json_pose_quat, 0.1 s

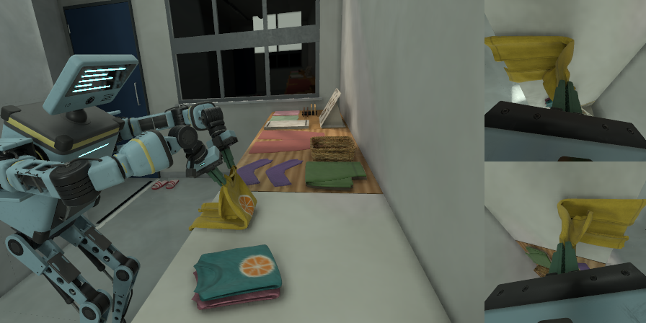R 680 -50 176, 40 37 -84, -89 -7 -46, 3. L 677 94 184, 39 -38 -84, 89 -8 45, 3. Base. Camera 975 -956 556, -22 92 -31, 97 21 -7
{"right": {"position": [0.680, -0.050, 0.176], "rotation": [0.282, -0.731, 0.620, -0.036], "gripper": 0.003}, "left": {"position": [0.677, 0.094, 0.184], "rotation": [0.285, 0.734, 0.616, 0.028], "gripper": 0.003}, "base": [0.000, 0.000, 0.000]}

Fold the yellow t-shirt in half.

{"right": {"position": [0.670, -0.048, 0.169], "rotation": [0.293, -0.735, 0.610, -0.042], "gripper": 0.001}, "left": {"position": [0.667, 0.095, 0.175], "rotation": [0.294, 0.738, 0.606, 0.038], "gripper": 0.002}}
